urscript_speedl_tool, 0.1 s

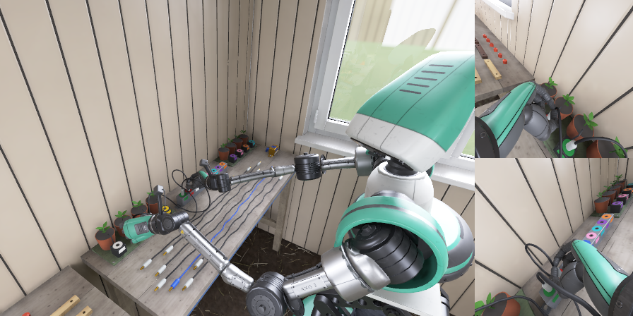R -202 661 893, -84 54 1, 4 4 100, 0, tips 17 41 105, 20 55 106, 6 46 62, -10 43 56, -22 42 51. L -339 640 649, -42 55 72, 86 -3 52, 0, tips 17 -40 108, 19 -53 108, 6 -46 62, -11 -44 55, -23 -42 50. Base. Camera 734, 2 50 87, 100 -3 0

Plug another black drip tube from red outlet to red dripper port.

speedl(in_tool([0.000, 0.000, 0.000, 0.00, 0.00, 0.00]), a=5) # right
rq_move(255) # right
set_thumb([0.000, 0.000, 0.000]) # right
set_index([0.000, 0.000, 0.000]) # right
set_middle([0.000, 0.000, 0.000]) # right
set_ring([0.000, 0.000, 0.000]) # right
set_little([0.000, 0.000, 0.000]) # right
speedl(in_tool([-0.034, -0.009, 0.019, 0.00, 0.00, 0.00]), a=5) # left
rq_move(255) # left
set_thumb([-0.010, 0.021, 0.020]) # left
set_index([-0.010, -0.019, 0.021]) # left
set_middle([0.000, 0.000, 0.000]) # left
set_ring([0.000, 0.000, 0.000]) # left
set_little([0.000, 0.000, 0.000]) # left
set_base([0.000, 0.000, 0.00])
